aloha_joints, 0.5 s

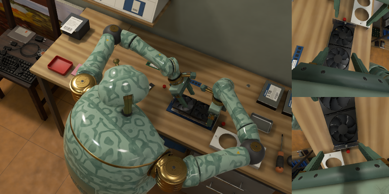R joints 100 31 -88 97 122 -110 -7, 532 -129 95, 0 0 -100, 95 32 0, 110. L joints 105 34 -102 111 96 -52 23, 508 8 96, 18 -54 -82, -94 -33 1, 72. Torso joints 218. Base. Camera -265 -467 1419, 40 39 -83, 73 -69 2
[1.835, 0.588, -1.775, 1.940, 1.675, -0.914, 0.405, 0.66, 1.741, 0.546, -1.532, 1.695, 2.133, -1.928, -0.124, 1.00, 0.218, 0.000, 0.000, 0.000]

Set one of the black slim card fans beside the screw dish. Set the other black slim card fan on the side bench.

[1.786, 0.527, -1.782, 1.881, 1.612, -0.886, 0.418, 0.66, 1.710, 0.385, -1.547, 1.594, 2.078, -1.888, -0.083, 1.00, 0.218, 0.000, 0.000, 0.000]
